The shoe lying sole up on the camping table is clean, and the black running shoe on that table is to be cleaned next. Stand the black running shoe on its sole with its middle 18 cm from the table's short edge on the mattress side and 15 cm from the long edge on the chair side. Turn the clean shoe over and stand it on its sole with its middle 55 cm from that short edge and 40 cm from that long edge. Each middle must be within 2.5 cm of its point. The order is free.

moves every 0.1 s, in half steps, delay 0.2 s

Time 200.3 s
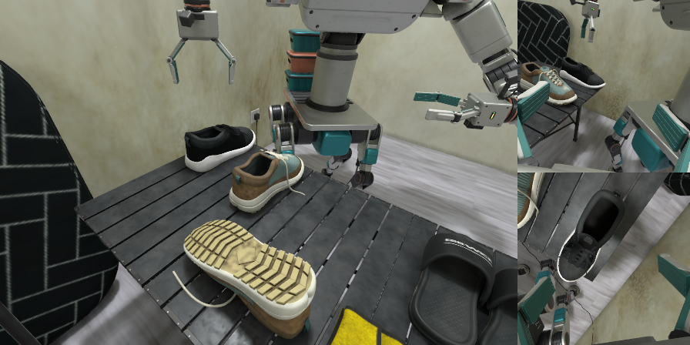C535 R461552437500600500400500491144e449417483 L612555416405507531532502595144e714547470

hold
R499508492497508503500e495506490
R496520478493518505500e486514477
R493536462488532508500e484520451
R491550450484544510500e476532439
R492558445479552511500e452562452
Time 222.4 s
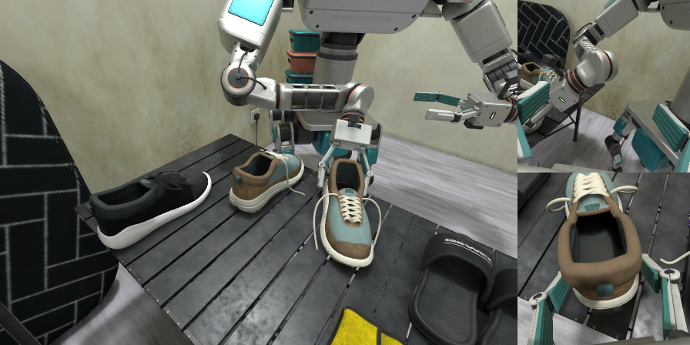C535 R559602381481571432402493519100e487551431 L612555416405507531532502595144e714547470

hold
hold
R500490506500500500506
R504472517
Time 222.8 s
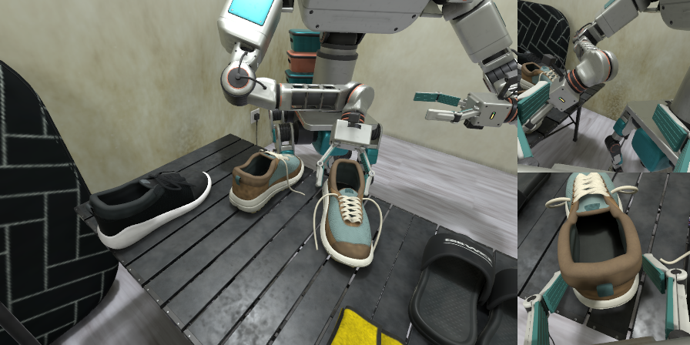C535 R559602381481570432402493519110e487551431 L612555416405507531532502595144e714547470

R508444534500500500510e504518520
R512418547e515532534
R513392554498500499500e531554562
R513376552e556580600
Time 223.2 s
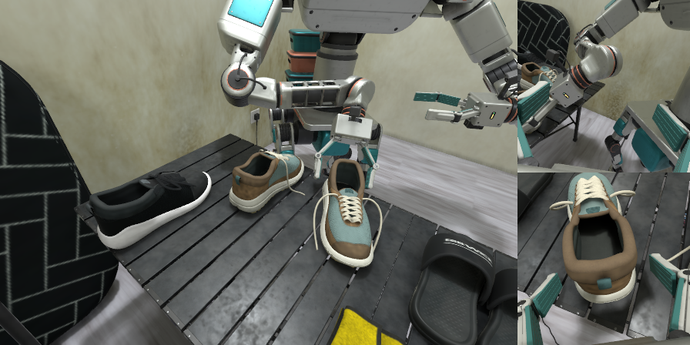C535 R560595385482571432402493519126e487553433 L612555416405507531532502595144e714547470

R511370545498500499500e586594629
R505370537498502499500e612590642
R499386528498504499503e620570630
R494408522e610546602
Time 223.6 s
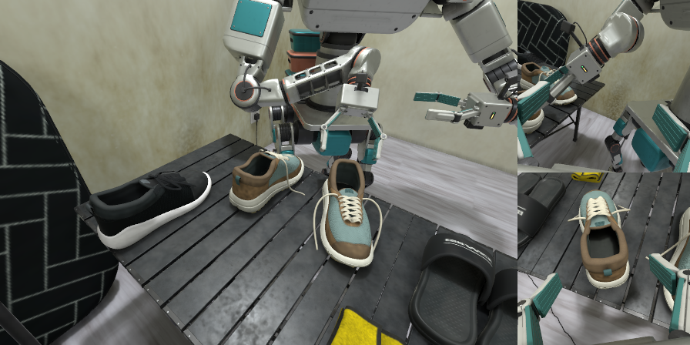C535 R562576393484571432402495518126e498566450 L612555416405507531532502595144e714548470

R495438514e581526569
R496466507
R499484504
hold
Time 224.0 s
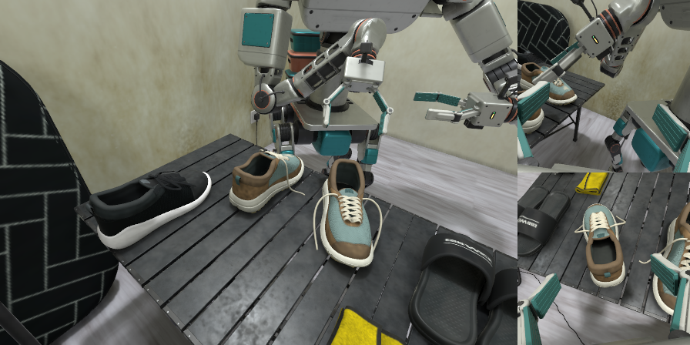C535 R562564396483571432402495519129e512572463 L612555416405507531532502595144e714547470

hold
hold
hold
hold
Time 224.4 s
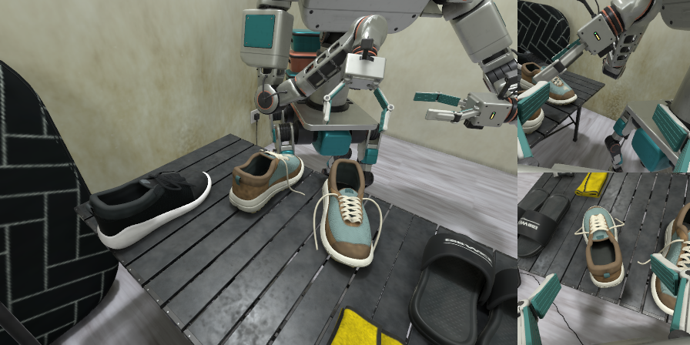C535 R562563396483571432402495520129e513572464 L612555416405507531532502595144e714547470

hold
hold
hold
hold
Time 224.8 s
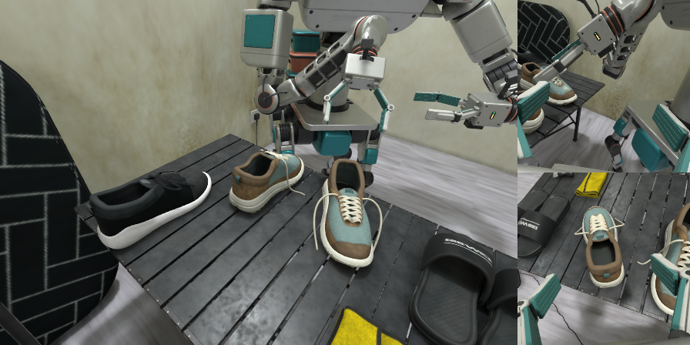C535 R562563396483571432402495520129e513572464 L612555416405507531532502595144e714547470

hold
hold
